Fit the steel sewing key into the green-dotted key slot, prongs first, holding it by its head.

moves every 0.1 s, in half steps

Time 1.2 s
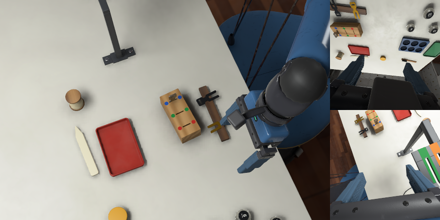C565 R477757457505587452401499487094e536725531 L521756347456588485528498404094e575726428

hold
L499500502498504499500
L497502505497508498500
L493504512491518495500
L487506520485530494500
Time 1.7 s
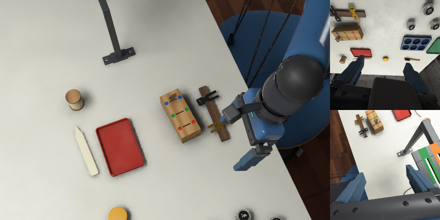C565 R477757457505587452401499487094e536725531 L520757349457589485521494402094e575726428

L482510529480544491500
L479514534475556488500
L475514536471562486500
L474516538471564486460
L475518541472564484460
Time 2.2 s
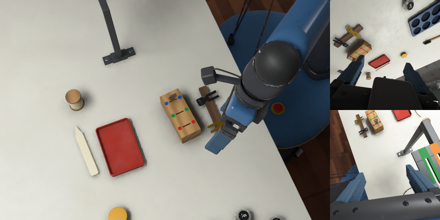C565 R477757457506587452401499487094e536725531 L513761359460591486461469413094e577726433

L475518541472566484460
L473520540473566487460
L475522541474566485460
L476522539474566485463
L474522538476566486500
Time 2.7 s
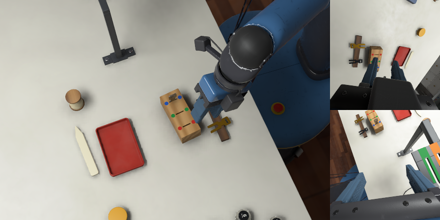C565 R477757457506587452401499487094e536725531 L507767369464592486418462458034e579726437

L473524540476566486500
L475524541476568486500
L476524539477568487500
L473526540478568486500
L475528541478568486500
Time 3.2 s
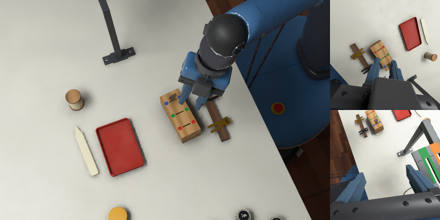C565 R477757457505587452401499487094e536725531 L498775381469594487409474533026e580726437

L473528540477568487500
L476528539480568487500
L475528536480566487500
L477526533484558489500
L482522529487548490500
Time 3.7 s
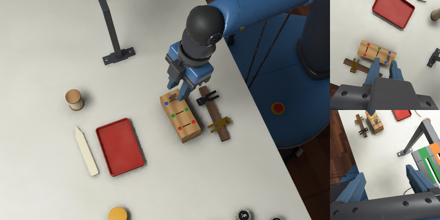C565 R477757457506587452401499487094e536725531 L492783391473595487443495582026e579727436

L487514520490536494500
L493508512493522496500
L496504507497510498500
L499502502500504500500
hold
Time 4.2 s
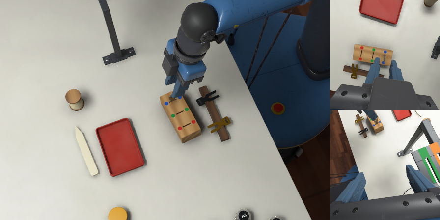C565 R477757457506587452401499487094e536725531 L490784394473595487456500590026e578727435

hold
hold
L499508502
L497520501
L497532498
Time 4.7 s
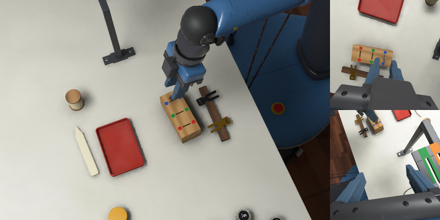C565 R477757457506587452401499487094e536725531 L490788394473595487456500590026e578727435

L495536497500498500494
L497528498
L497518498500500500500
L498510499
hold
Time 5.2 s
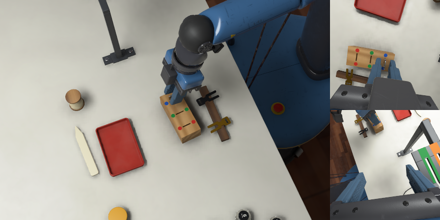C565 R477757457506587452401499487094e536725531 L489794393473596487456500590020e576726434

hold
L502498501500500500480
hold
hold
hold
hold
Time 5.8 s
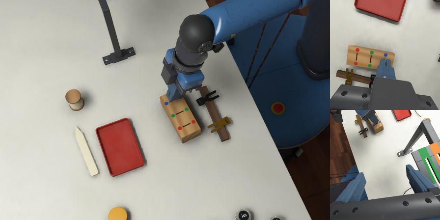C565 R477757457506587452401499487094e536725531 L489793393474596487456500590001e576726435

hold
L500492500
L500486500
L500480500
L500474500
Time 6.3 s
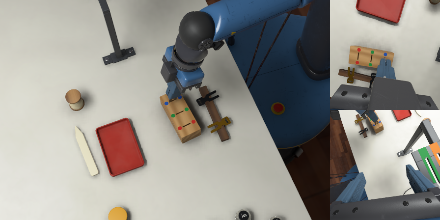C565 R477757457506587452401499487094e536725531 L489790393473596487456500590001e577726435

L500474500
L501476498
L505482491
L509488484
L512496475
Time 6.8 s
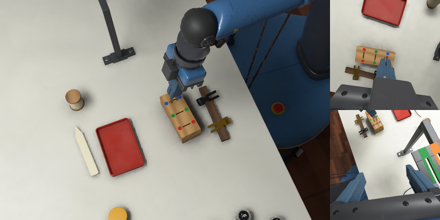C565 R477757457506587452401499487094e536725531 L490785391473596487456500590001e577726435

L514500467
L514504471
L509506480
L505504491
L501500498
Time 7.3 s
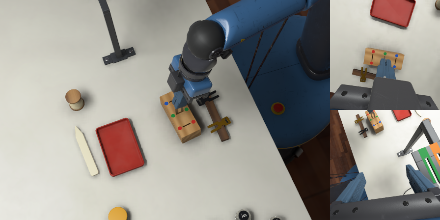C565 R477757457506587452401499487094e536725531 L493786385473596487456500590001e576726434

hold
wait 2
L502504501
L502506501
L500506500
L500508500
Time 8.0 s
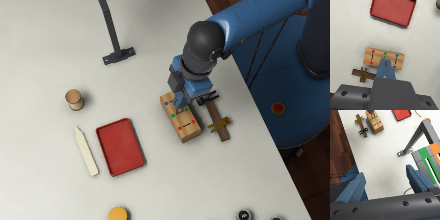C565 R477757457506587452401499487094e536725531 L493787385474596487456500590001e577726434

L500510500
L500510500
L500510500
L500510500
L500510500
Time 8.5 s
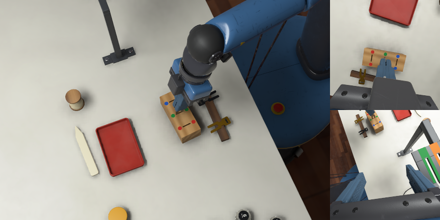C565 R477757457506587452401499487094e536725531 L493790385474596487456500590001e576726434

L500510500
L502510501
L502510501
L500510500
L500508500
